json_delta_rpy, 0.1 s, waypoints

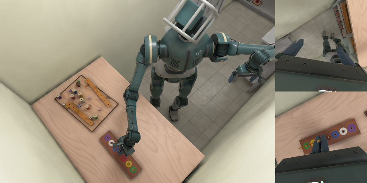R 611 -418 164, 24 -44 -87, -87 -49 0, 4. L 289 280 455, 0 0 -100, 0 -100 0, 110. Base. Camera 828 -302 1421, -45 0 -89, 3 100 -1

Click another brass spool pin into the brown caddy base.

{"right": {"position": {"x": 12.5, "y": 12.2, "z": -66.9}, "rotation": {"roll": 0.1, "pitch": -0.4, "yaw": 0.8}, "grip": 0.00}, "left": {"position": {"x": 0.3, "y": -0.6, "z": 0.0}, "rotation": {"roll": -0.1, "pitch": 0.1, "yaw": 0.0}}, "base": {"forward": -0.3, "left": -0.2, "turn_left": 0.0}}
